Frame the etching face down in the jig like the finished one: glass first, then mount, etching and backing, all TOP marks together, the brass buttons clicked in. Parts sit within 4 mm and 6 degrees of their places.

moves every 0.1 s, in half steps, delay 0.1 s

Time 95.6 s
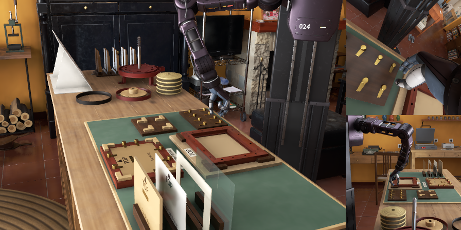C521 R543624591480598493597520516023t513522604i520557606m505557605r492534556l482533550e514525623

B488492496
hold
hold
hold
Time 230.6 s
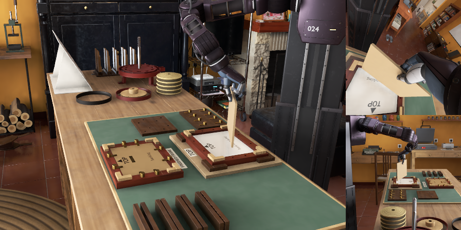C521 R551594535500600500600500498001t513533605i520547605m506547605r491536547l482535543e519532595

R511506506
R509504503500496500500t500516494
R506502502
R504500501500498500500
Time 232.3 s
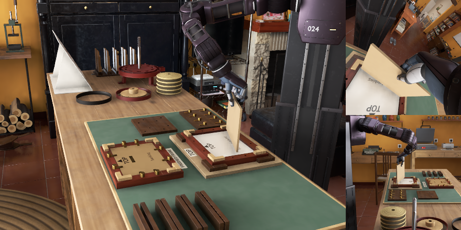C521 R553599537500600499600500506001t513533605i520547605m506547605r491536547l482535543e520534594

R514504503500488500500
R519502507499478502500
R523500508499472502500
R525500507502470501500
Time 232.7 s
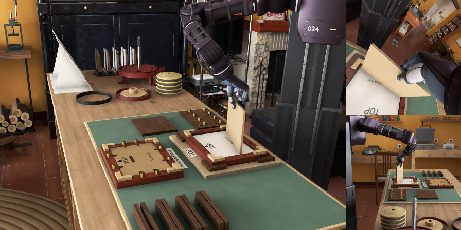C521 R555600537500600499599500516001t513533605i520547605m506547605r491536547l482535543e520536591

R525500507502472501500e500498477
R521500506500478500500e499494480
R515500505500486500500e498492487
R509502503500492500500e500498494
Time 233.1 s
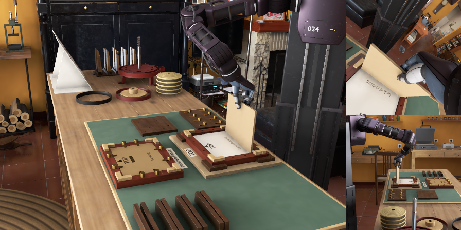C521 R559601539500600500594500533001t513533605i520547605m506547605r491536547l482535543e520536587

R506502502500496500500e499494496
hold
hold
hold
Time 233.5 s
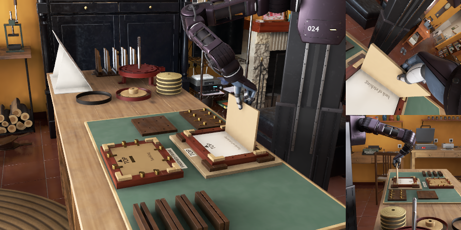C521 R560601539500600500593500536001t513533605i520547605m506547605r491536547l482535543e520535587

R496500499500504500500t500508498i499496499m499496499
R489500494500508500500t499500500i500499500m500499500
R484502492500516500500t500498500i500502500m500502500
R481504489500522500500t500501500i500501500m500500499
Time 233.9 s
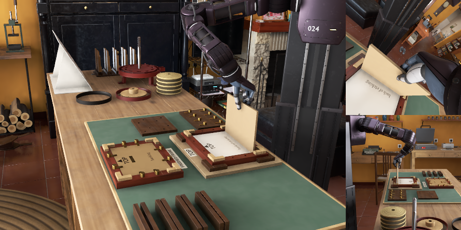C521 R557601538500600500596500528005t513531605i520548606m506548606r491536547l482535543e520535587

R478506486500530500500t500499500i500503500m500502500
R476508483501534498500t500501500i500501500m500500499
R473510480501540496500t500487499i500511500m500512500r500499502l500499502
R470512478501544492500t500493499i500503500m500507500r500499504l500499503
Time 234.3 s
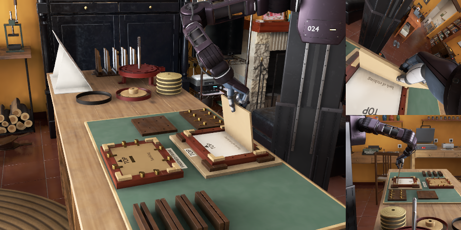C521 R553603535501600500600499508011t513528606i520552606m506551605r491536548l482534543e520535590

R468514476500546489500t500487498i500509500m499511500r500499503
R468518478498548487500t500497499i500503500m499502500r500499505l501499504
R468520476495548483500t500494500i500508500m499506500
R468522478494548481500t500496500r500499504l501500503
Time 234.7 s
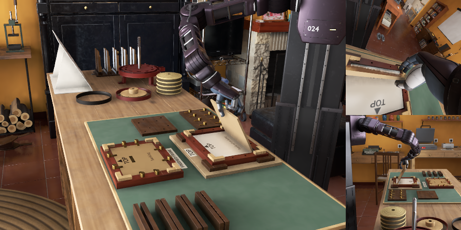C521 R546606530511599498596489476029t512518604i520560606m505560605r491534553l482533548e520536593

R466526477492546482500t500494500i500506500m500505500r500500502
R466528477491544484500t500495500i500504500m500504500l500500501
R469530480492538487500t501493500i500505500m500504500
R470532483493534489500t501493500i500505500m500505500
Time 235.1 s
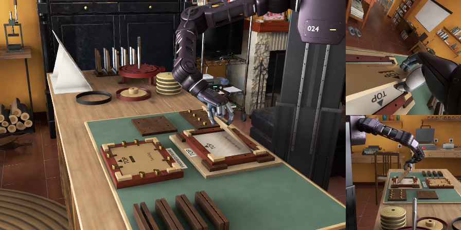C521 R539613525521597487581475447045t512510604i520567606m505567605r491534555l482533550e521540595

R474534484495528492500t501493500i500504500m500504500
R479536486496522494500
R484536490496514499500
R487534495t501500500
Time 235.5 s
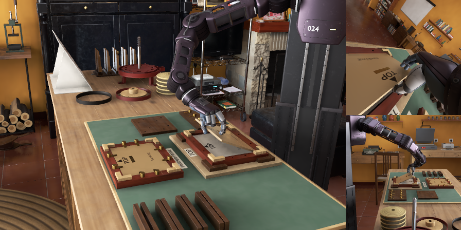C521 R534619522523596481573471438053t512504604i520570606m505570605r491534555l482533550e523546593

R490532499t501501500
R494530500500502500500t501502500e514532490
R496528499t501503500
R498524499
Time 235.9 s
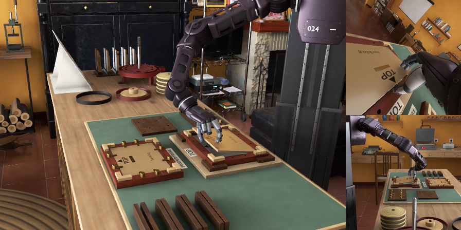C521 R532626522523595481571470437053t512505604i520570606m505570605r491534555l482533550e526551591

R498514499t501503501
R496504499t501503501
R497504497t500502501
R495504496t500502500
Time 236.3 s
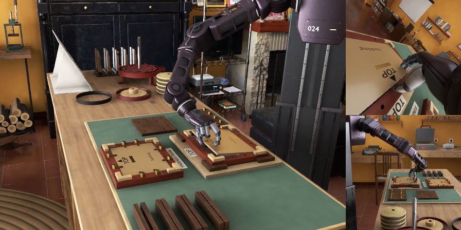C521 R531627522522596481572471437049t514508605i520570606m505570605r491534555l482533550e527553590

R493500495
R494496494t497500500
Rt497498500
hold
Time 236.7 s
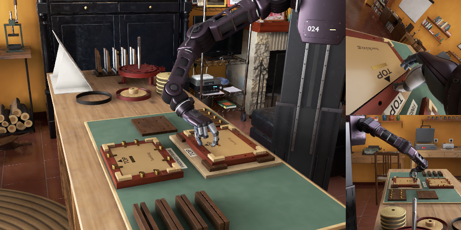C521 R530627521522596481572471437048t513509605i520570606m505570605r491534555l482533550e527553589

R502498501
hold
hold
R502488501
